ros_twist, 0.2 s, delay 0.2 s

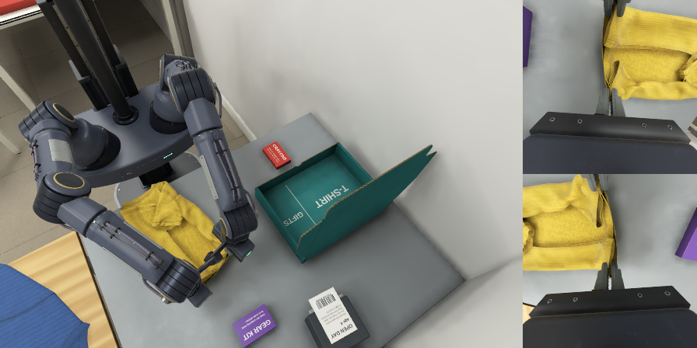R 628 -50 67, -16 7 -98, 96 24 -14, 5. L 592 75 68, -10 -14 -99, -96 -24 13, 4. Base. Camera 887 -8 985, -43 27 -86, 53 85 0

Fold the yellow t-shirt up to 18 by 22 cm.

right_twist: {linear: {x: -0.069, y: -0.018, z: 0.083}, angular: {x: 0.00, y: 0.00, z: 0.00}}
right_gripper: {position: 0.004}
left_twist: {linear: {x: -0.067, y: -0.017, z: 0.084}, angular: {x: 0.00, y: 0.00, z: 0.00}}
left_gripper: {position: 0.004}
cmd_vel: {linear: {x: 0.000, y: 0.000}, angular: {z: 0.00}}
